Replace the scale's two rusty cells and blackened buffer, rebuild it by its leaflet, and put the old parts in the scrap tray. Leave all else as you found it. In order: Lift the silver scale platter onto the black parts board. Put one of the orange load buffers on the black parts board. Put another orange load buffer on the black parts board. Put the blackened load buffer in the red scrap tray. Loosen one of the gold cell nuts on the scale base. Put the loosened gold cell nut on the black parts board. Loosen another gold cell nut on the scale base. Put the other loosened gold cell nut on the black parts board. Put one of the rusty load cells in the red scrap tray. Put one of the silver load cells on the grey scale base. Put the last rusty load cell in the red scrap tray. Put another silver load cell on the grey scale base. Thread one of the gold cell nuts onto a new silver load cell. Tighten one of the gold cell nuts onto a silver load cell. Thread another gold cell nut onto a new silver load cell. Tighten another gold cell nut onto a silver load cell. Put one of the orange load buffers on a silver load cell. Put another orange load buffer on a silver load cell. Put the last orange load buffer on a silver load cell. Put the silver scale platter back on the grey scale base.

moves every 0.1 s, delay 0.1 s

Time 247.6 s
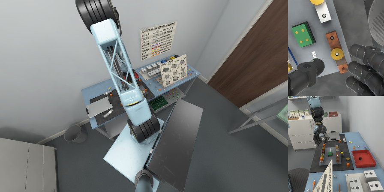C555 R469706407500600500516500401038t500469676i530529678m500530678r470529678e460530364

R499508500
R498517499
R498526499
R499530500
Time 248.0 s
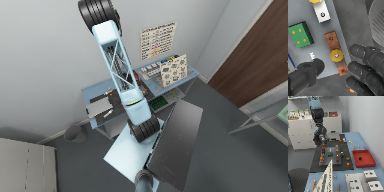C555 R468712407500600500516500401038t500469676i530529678m500530678r470529678e460534369

R500526500
R500518500500500500500
hold
R500502499
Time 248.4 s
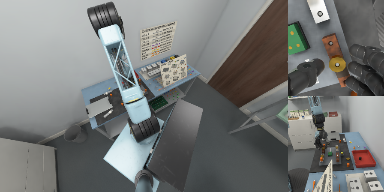C555 R468720407500600500517500401038t500469676i530529678m500530678r470529678e461539376

hold
Rt500502500i500498500m500498500r500498500
R500501500t500505500i500494500m500495500r500495500
Rt500509500i500491500m500492500r500492500
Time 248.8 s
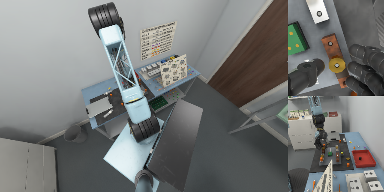C555 R468720407500600500516500401035t500470676i530527678m500528678r470527678e462539376

Rt500511500i500489500m500490500r500490500
Rt500505500i500494500m500495500r500495500
Ri500496500m500500499r500495500
Rt500503499i500500499m500497499r500500499
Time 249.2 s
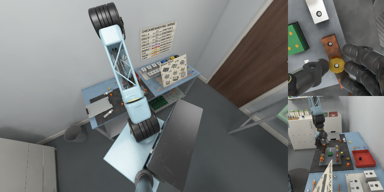C555 R468720407500600500516500401025t500477676i530518678m500525679r470518678e462540376

Rt500506498i500498499m500495498r500499499
Rt500509497i500497499m500492498r500498499
hold
Rm500492498r500497499
Ri500498499m500491498
hold
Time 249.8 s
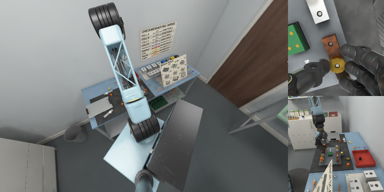C555 R468720407500600500516500401022t500479676i530514677m500524679r470516676e462540376

Rt500508497
R500500499500496500500
R500501499500488500500
R500501499500474500500
R500501499500458500500
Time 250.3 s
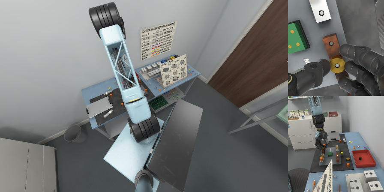C555 R468720407500600500533500406021t500480675i530514676m500524679r470515676e464539377

R499501499500447500500
R499501499499442500500
R500501499499441500500e518499506
R500501499500441500500
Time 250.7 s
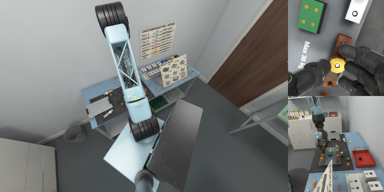C555 R468720407500600500585500447021t500480675i530514676m500524679r470515676e470539379

R500501498500441500500
R500501498500441500500
R501501499500442500500
R501500499500442500500e519500506
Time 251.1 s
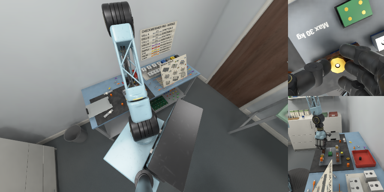C555 R468720406500600500597500526022t500480675i530514676m500525679r470515676e476538380

R501501499500442500500
R501501499500440500500
R501501500499441500500t500506498m500490497
R501501500499442500500
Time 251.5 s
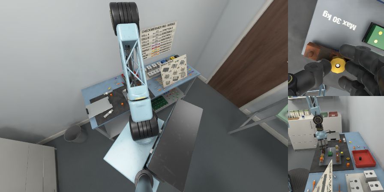C555 R468720406500600500547500588021t500481675i530514676m500525679r470515676e482539382

R501501500500442500500
R501501500500441500500
R501501501500441500500e527505507
R501501501500442500500
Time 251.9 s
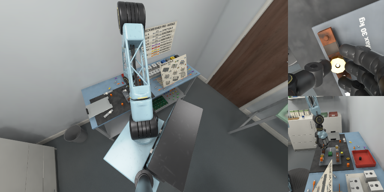C555 R469720406501600500467500594021t500481675i530514676m500525679r470515676e491539384

R500501501500443501500
R499501501500443500500
R500501501500445500500
R500501501500447500500e534511508
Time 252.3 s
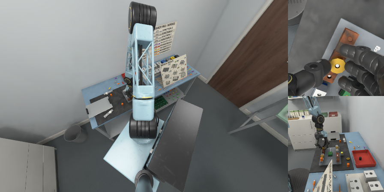C555 R469719406500600500409500542021t500480675i530514676m500524679r470515676e502541386

R499501501499449500500t500505499i500501500
R500501501499450500500t500504500i500501501m500491498r500501501
R499501501500451500500
R499501500500452501500e523510505
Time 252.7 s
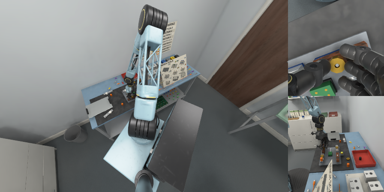C555 R469719407501600500404501472022t500479676i530515677m500524679r470516677e514545389

R500502500500453501500
R500502501500453501500t500504498i500501500m500494498r500501500e522512505
R499502500500454500500
R499502500500455500500e519512504
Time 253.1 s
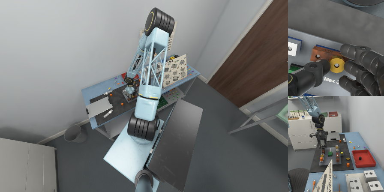C555 R469719407500600500442500419021t500479676i530515677m500523679r470517677e523549390

R499502500500455500500
R499502500500455500500
R499502500500455500500e514510504
R499502500500455500500
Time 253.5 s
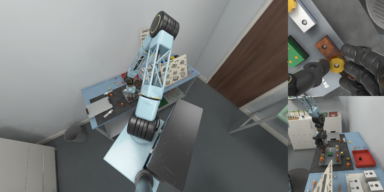C555 R469719407500600500501500400022t500479675i530516677m500523679r470517677e528553391

R499502500500455500500e516512504
R498502499500458500500t500502500m500496499e520515504
R499501499500464500500t500500501m500499500
R500502500500475500500t500499500m500499500
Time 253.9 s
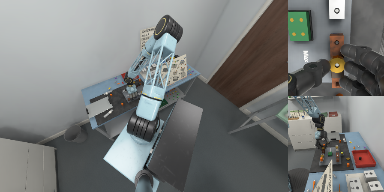C555 R468719407500600500557500418022t500479676i530516677m500524679r470517677e535557393

R499502500500487500500i500501500m500501500r500501500e505505502
Rt500499500i500502500r500502500
Rt500499500i500503500m500500499r500503500
Rt500495499i500505500m500503499r500505500
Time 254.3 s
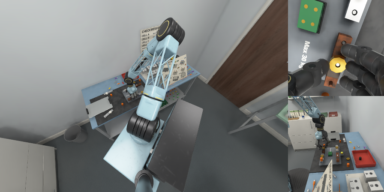C555 R468720407500600500571500429026t500477676i530517677m500526679r470518677e536559393

Rt500491499i500510500m500506499r500509500
Rt500492500i500509501r500508501
Rt500496501i500507501m500502500
R500499500m500498500
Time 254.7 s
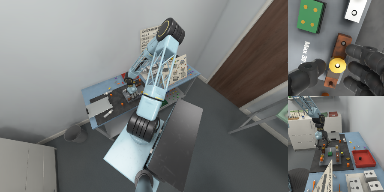C555 R468720407500600500570500429039t500469675i530526678m500532678r470527678e536559393

R501496500500503500500m500497500
R501492500500508500500
R501491500500520500500
R500493500500533500500
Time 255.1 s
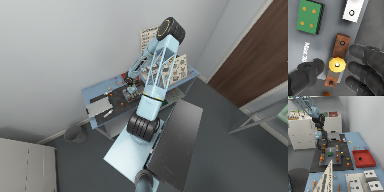C555 R468718407500600500565500424037t500469676i530528678m500529678r470528678e536556391

R500497500499541500500e491491496
R501499500499544500500e491493498
R502500500500545500500
R501500500500544500500e486491498
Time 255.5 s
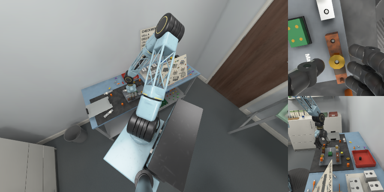C555 R469717407500600500513500401037t500469676i530528678m500529678r470528678e531552390

R500500500500544500500
R501500500500545500500e486492497
R501500499500545500500
R500500499500546500500
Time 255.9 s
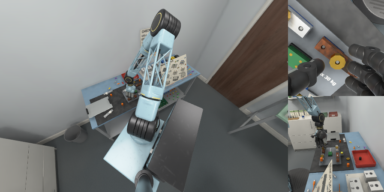C555 R469717407500600500451500413037t500469676i530528678m500529678r470528678e525548389

R500499500500546500500e481490497
R500500499499547500500
R501500499499548500500
R500500499500549499500e476490495
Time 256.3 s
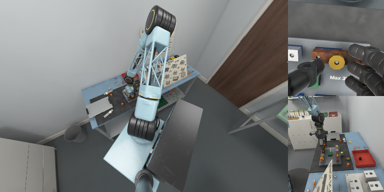C555 R469717407499600500408500461037t500469676i530528678m500529678r470528678e517544387

R499500499500549499500
R500500499500550500500
R500499500500552500500
R499500498500554500500
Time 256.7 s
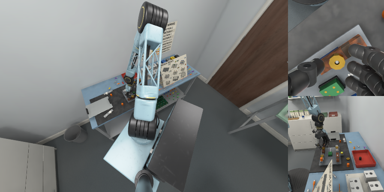C555 R469717406500600500405500530037t500469676i530528678m500529678r470528678e506540385

R499500499500556500500
R500500499500558500500e472493494
R500499500500561500500
R499499500500562500500
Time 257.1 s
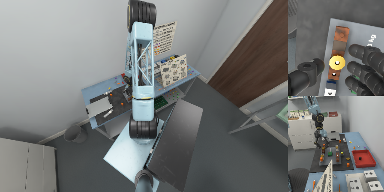C555 R469717406500600500456500590037t500469676i530528678m500529678r470528678e494537382

R498500500500562500500
R499500500500562500500
R499500500500562500500
R499500500500561499500
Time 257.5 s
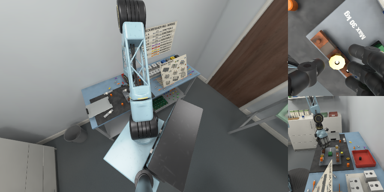C555 R469717406500600500542500591037t500469676i530528678m500529678r470528678e484536380

R499500501500561499500e481500495
R499500501500562500500
R501500501500562500500
R500500500500562500500
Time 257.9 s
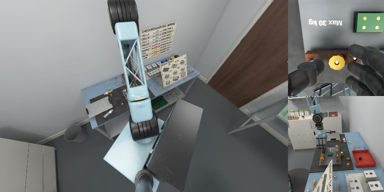C555 R468717406500600500597500526037t500469676i530528678m500529678r470528678e477536378

R499500501501562500500
R501500501501562499500
R501500501500561499500
R500501500500560500500e482502497
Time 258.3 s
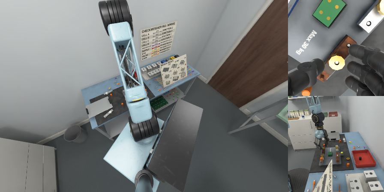C555 R468717407500600500581500442037t500469676i530528678m500529678r470528678e468536376

R501505500500553500500
R502508500500543500500t500503500i500498500m500498500r500498500
R500509500500528500500t500506500i500494500m500495500r500494500
R499506500500515500500t500509500i500491500m500492500r500491500
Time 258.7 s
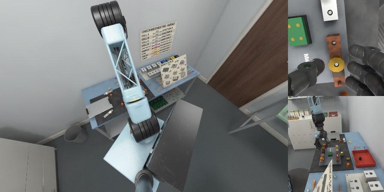C555 R468719407500600500524500403034t500470676i530527678m500528678r470527678e463539376

Rt500506500i500495500m500490500r500495500
Rt500506500i500494500m500501500r500494500
Rt500503499i500499500m500498499r500499500
Rt500506498i500498499m500495498r500498499
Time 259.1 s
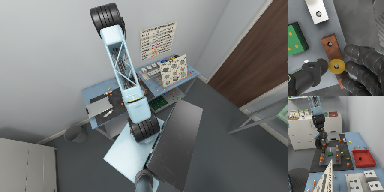C555 R468720407500600500517500401027t500476677i530520678m500526679r470519678e463540377

Rt500508497i500498499m500492498r500498499
R500500499500495500500t500508497i500497499r500497499
R500500499500488500500t500509497i500497499m500491498r500497499
R500500499500473500500
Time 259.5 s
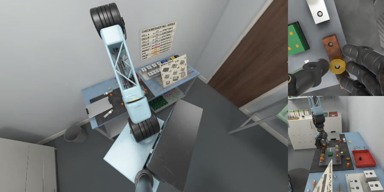C555 R468720407500600500521500402025t500477676i530517677m500526679r470517677e464540377

R500500499500456500500
R499500499500445500500
R499500499500442500500
R499500498500442500500
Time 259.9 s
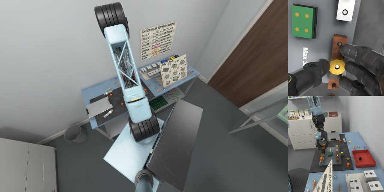C555 R468720407500600500574500432023t500478676i530516677m500524679r470516677e469539379

R500500498500442500500e519499505
R500500498500442500500
R500500498499441500500
R501500499499442500500
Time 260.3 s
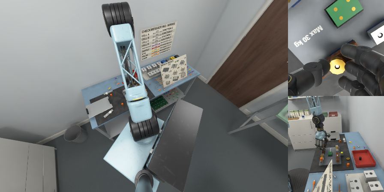C555 R468720406500600500598500518023t500479676i530516677m500525679r470516677e475539380

R501500499500442500500
R501500499500442500500
R502500499500442500500e520501505
R502500500500442500500
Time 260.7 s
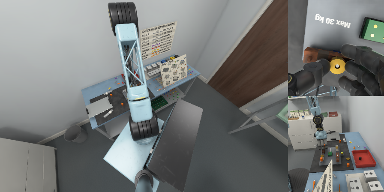C555 R468720406500600500562500579023t500479676i530516677m500525679r470516677e481539382

R502500500500442500500
R502500500500443500500
R502500501500443500500i500499500m500491497r500499500
R502500501500442500500
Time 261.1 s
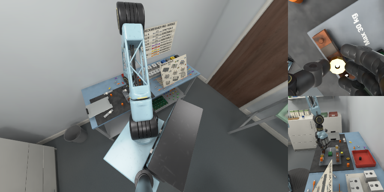C555 R469720406500600500485500599023t500479676i530516677m500525679r470515677e490539384

R501500501500442500500e533506508
R501501501500443500500
R501500502500445500500
R500500501500446500500
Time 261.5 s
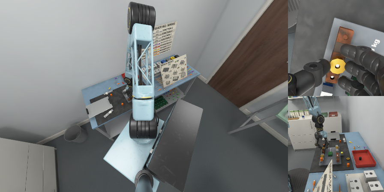C555 R469720406500600500417500556023t500479675i530515677m500525679r470515677e501542387

R499500501500448500500
R500500501500450500500e531511506
R499500501500451500500
R499501501500451500500
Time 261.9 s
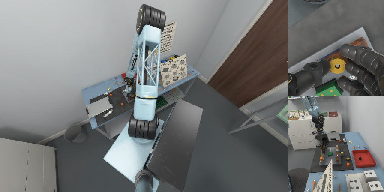C555 R469720407500600500402500478023t500479675i530515677m500525679r470515677e514545389

R498501500499452500500
R499500500500453500500e524511504
R500500500500454501500
R499500500500455501500
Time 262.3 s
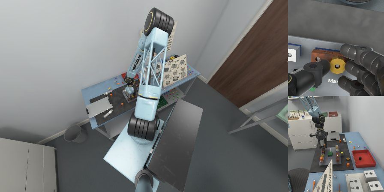C555 R469720407500600500431501428023t500479675i530515677m500525679r470515677e523549390

R499501500500456500500
R499501500500456500500e516510503
R499500499500456500500
R499500499500455500500e515510503
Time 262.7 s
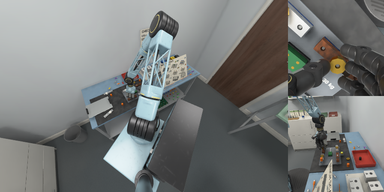C555 R469720407500600500487500401023t500479675i530515677m500525679r470515677e529553391

R499500499500455500500
R500501499500456500500e520513503
R500500499500459500500t500503499m500495499e520514503
R500500499500465500500t500499500m500499500
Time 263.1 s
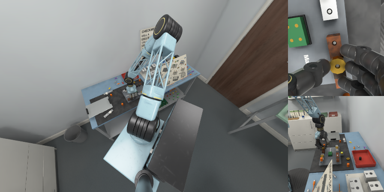C555 R469720407500600500547500412023t500479675i530515677m500525679r470515677e536557393

R500501500500476500500i500501500m500501500r500501500
R500501499500489500500
R500500500500497500500t500499500i500502500m500501500r500502500
Ri500502500m500501500r500502500
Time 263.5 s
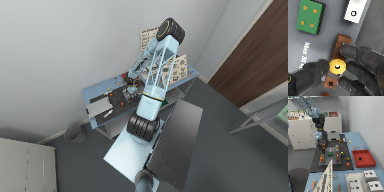C555 R468720407500600500571500429026t500477676i530516677m500526679r470515677e537558393

Rt500495499i500506500m500505499r500506500
Rt500492500i500510501m500507499r500511501
Ri500510501m500504499r500510501
Rt500496500m500501500r500507501
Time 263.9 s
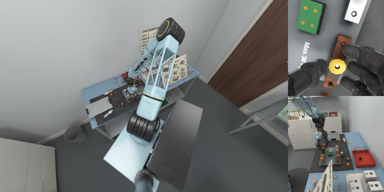C555 R468720407500600500571500429037t500472675i530523677m500532678r470523677e536558393

R500499499500501500500m500498500
R500496499500504500500m500497500
R500492500500509500500m500497500e502495495
R500492500500521500500e500493495
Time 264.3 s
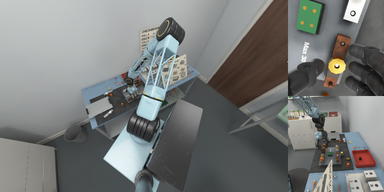C555 R468719407500600500568500427038t500469675i530528678m500530678r470528678e537557392

R500494500500534500500i500501500e495491495
R500497500500542500500e490490497
R500499500499544500500
R501500500499544500500
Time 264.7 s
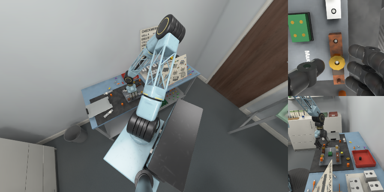C555 R468717407500600500526500404036t500469675i530528678m500529678r470528678e534553390

R501500500500545500500e486491498
R500500500500545500500
R501500499500545500500
R501500500500545500500e483490497
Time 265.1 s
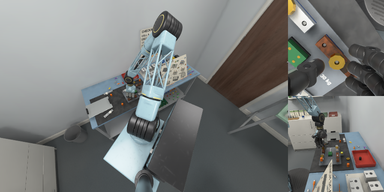C555 R469717407500600500464500407036t500469675i530529678m500529678r470528678e527550390

R500500499500546500500
R501499499500547500500e482491496
R501499499500547500500
R501500499499547500500
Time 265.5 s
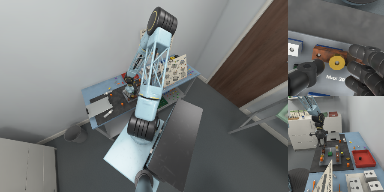C555 R469717407500600500414500448036t500469675i530529678m500529678r470528678e520545388

R500500500500547500500e478491496
R499500499500547500500
R500500498500548500500
R500499499500550500500
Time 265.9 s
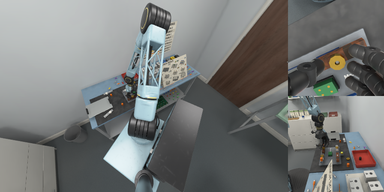C555 R469717406500600500401500512036t500469675i530529678m500529678r470528678e510541386

R499500499499552500500
R499500500499554500500e473493495
R499500500500556499500e472494494
R499500499500558499500
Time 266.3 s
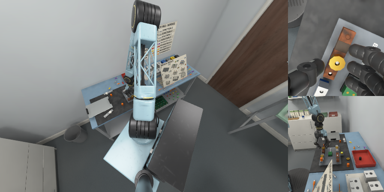C555 R469717406500600500436500577036t500469675i530529678m500529678r470528678e498538383

R499500499500561500500
R499499500500562500500
R499499500500562500500
R499500500500562500500
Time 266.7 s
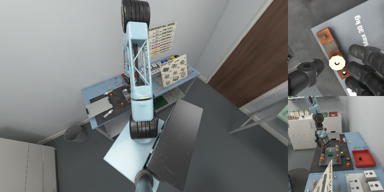C555 R468717406500600500517500599036t500469675i530529678m500529678r470528678e487536381

R499500500500563500500
R499500501500563499500
R499500501500562499500e480499495
R499500501501562500500
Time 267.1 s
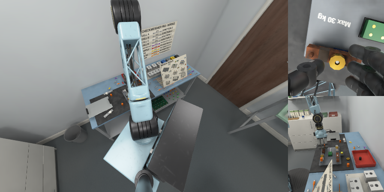C555 R468717406500600500587500549036t500469675i530529678m500529678r470528678e479536379

R500500501501562500500
R501500501500562500500
R500500501500562500500
R501500501500563500500
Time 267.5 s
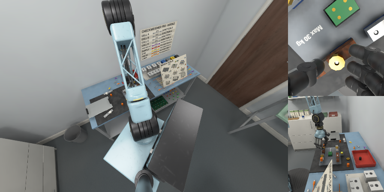C555 R468717407500600500593500463036t500469675i530529678m500529678r470528678e472536377

R501500500500562500500e480502495
R500504500500556500500
R501508500500547499500r500499500e485508502
R501509500500532499500t500503500i500496500m500496500r500496500e490508504
